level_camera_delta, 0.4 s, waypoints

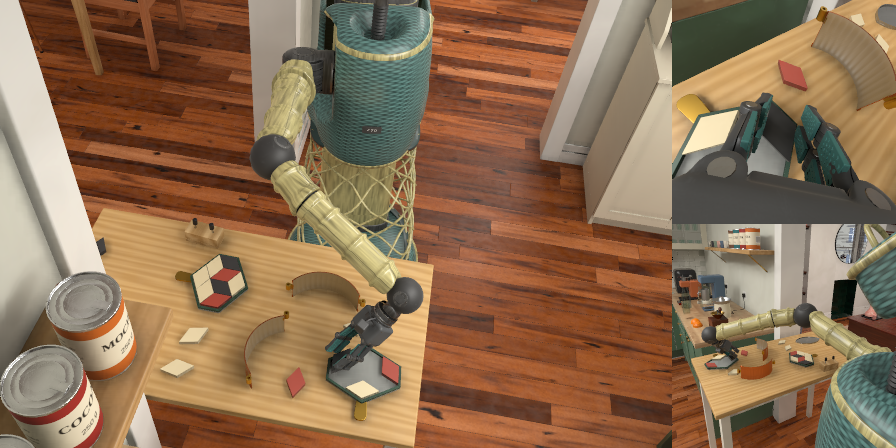R 93 1510 896, -62 73 -28, -42 0 91, 41. Camera 2456, 4 75 66, 100 -5 0

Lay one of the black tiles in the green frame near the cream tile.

R498506498500498500490
